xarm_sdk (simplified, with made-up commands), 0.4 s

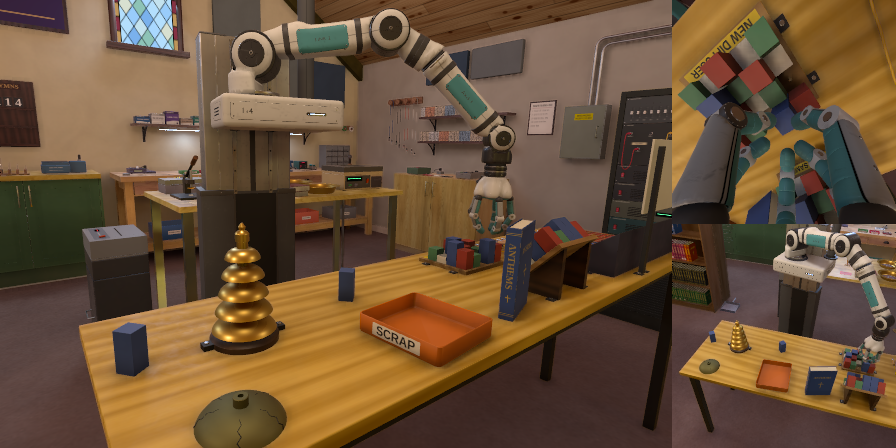R 347 594 829, -2 0 -100, 98 22 -2, 33, tips 0 -28 145, 25 -8 145, 9 21 144, -10 21 144, -24 -7 145. Camera 1189 -280 1055, -89 41 -19, 42 91 2
arm.set_servo_cartesian([347.4, 594.1, 828.8, -178.7, -0.3, 102.5])
arm.set_gripper_position(178)
arm.move_thumb(0.0, -27.7, 145.5)
arm.move_index(25.0, -7.9, 145.2)
arm.move_middle(8.6, 21.2, 143.9)
arm.move_ring(-9.8, 21.0, 143.7)
arm.move_little(-24.1, -7.5, 145.0)

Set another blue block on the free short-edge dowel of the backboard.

arm.set_servo_cartesian([363.5, 526.5, 887.2, -179.0, 0.0, 105.8])
arm.set_gripper_position(249)
arm.move_thumb(0.0, -31.8, 146.4)
arm.move_index(29.4, -10.0, 146.3)
arm.move_middle(18.3, 25.9, 146.2)
arm.move_ring(-17.8, 25.3, 146.2)
arm.move_little(-29.1, -9.5, 146.0)
